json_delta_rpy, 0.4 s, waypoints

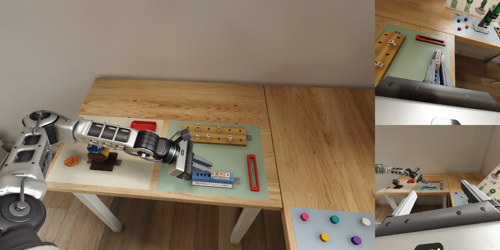R 300 -252 289, 59 80 -7, 80 -57 18, 110. L 485 205 75, 65 -53 -55, -63 -77 0, 12. Camera 259 -53 715, 33 53 -78, 83 -55 -3

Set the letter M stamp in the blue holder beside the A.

{"right": {"rotation": {"roll": 0.0, "pitch": 0.0, "yaw": -0.1}}, "left": {"position": {"x": -1.7, "y": -1.0, "z": -9.5}, "rotation": {"roll": -0.1, "pitch": 0.1, "yaw": -0.1}, "grip": 0.00}}
